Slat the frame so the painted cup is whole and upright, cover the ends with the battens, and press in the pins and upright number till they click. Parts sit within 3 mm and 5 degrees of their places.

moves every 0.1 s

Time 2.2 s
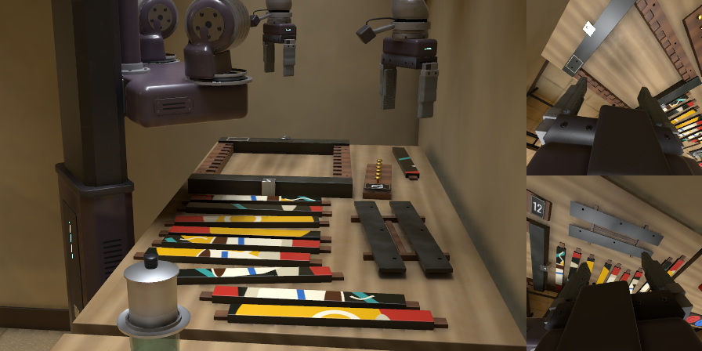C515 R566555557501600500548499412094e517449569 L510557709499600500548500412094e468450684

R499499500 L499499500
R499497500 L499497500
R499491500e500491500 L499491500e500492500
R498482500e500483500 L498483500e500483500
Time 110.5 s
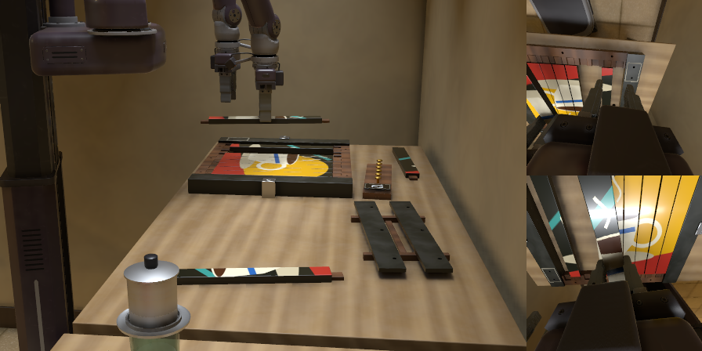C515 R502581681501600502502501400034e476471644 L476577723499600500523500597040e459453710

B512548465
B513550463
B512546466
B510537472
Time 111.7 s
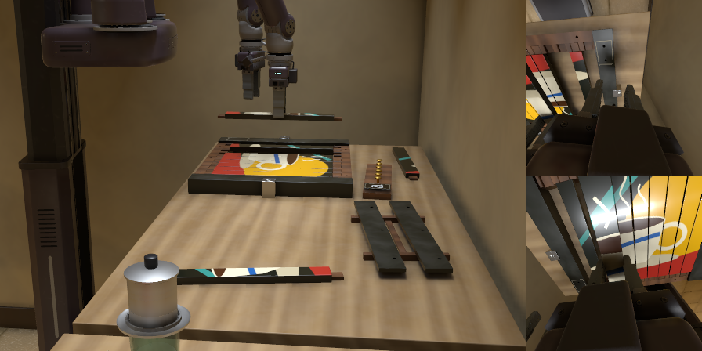C515 R511582696501600500489500401034e481471662 L490578741499600499535501594040e473453730

hold
hold
R499501497
R499504498
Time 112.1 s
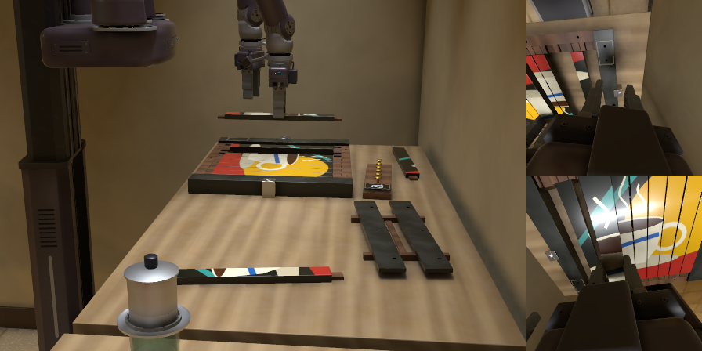C515 R511582695501600501489501401034e481471662 L490577741499600500535501593040e473453730

R500503498
hold
L499499499
hold
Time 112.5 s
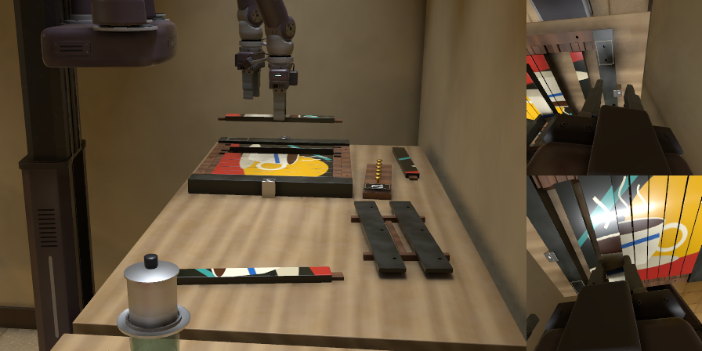C515 R512583695501600501489501401034e481472662 L490577741499600500535501594040e473453730

hold
hold
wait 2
R497509500501500500500
R496520501501500501500
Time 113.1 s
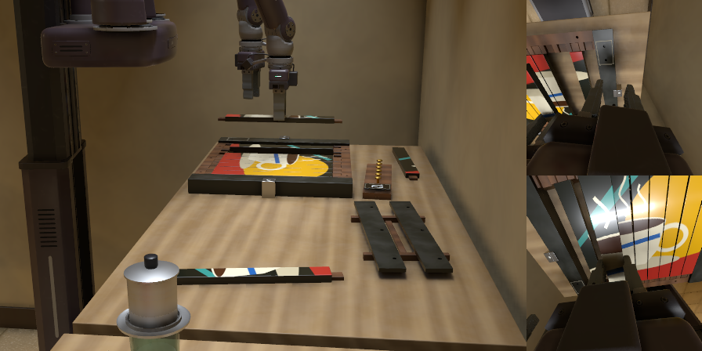C515 R511585695501600501489501401034e481473662 L490577741499600500535501594040e473453730

R497530500501500502500
R498536499
R498534499501500501500
R499528500501500502500
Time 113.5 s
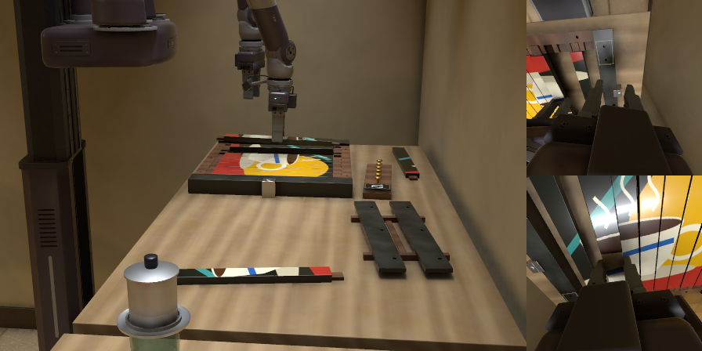C515 R510599696498600501489501401034e483487663 L490577741499600500535501594040e473453730

R499519499501500502500
R500510499501500501500
R502504499
R504501499
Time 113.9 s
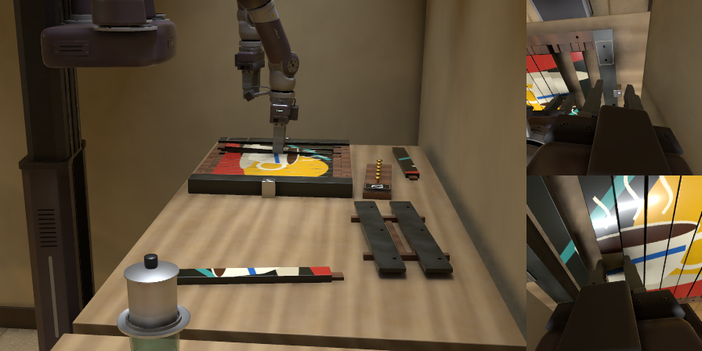C515 R511606696496600502489502401034e484494663 L490577741499600500535501594040e473453730

R502500498500500499500
R500500499500500498510
R499499499500500499507
hold
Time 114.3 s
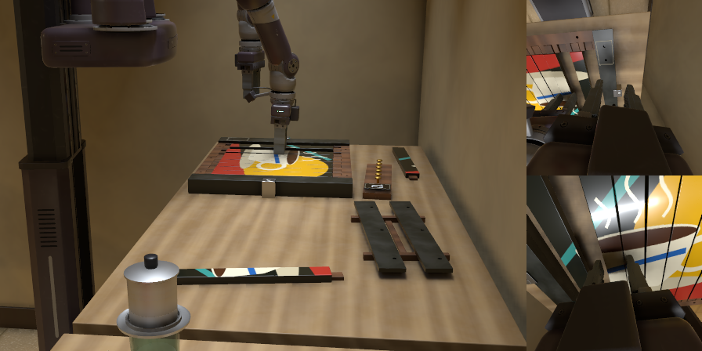C515 R512606696497600502489502401041e484494663 L490577741499600500535501594040e473453730

hold
hold
hold
R499493499500500499500 L493498500
R499486497500501498500 L487496501500501500500
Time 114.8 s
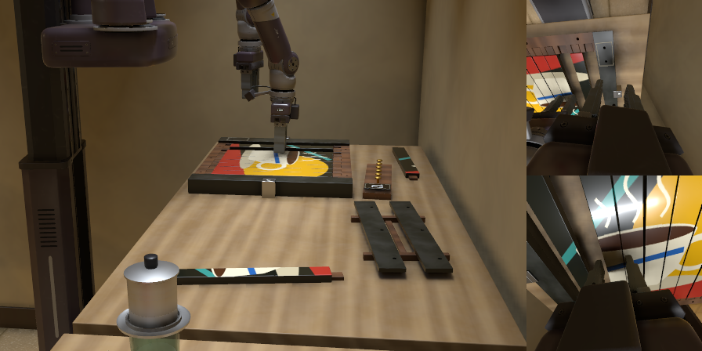C515 R512604695498600502489502401041e484493663 L488577741499600500536501593040e472453730

R498479487499506497500 L485496502
R497475474499511497500 L487497502
R496483458500518499500 L492498500
R495494444500525500503 L497498499
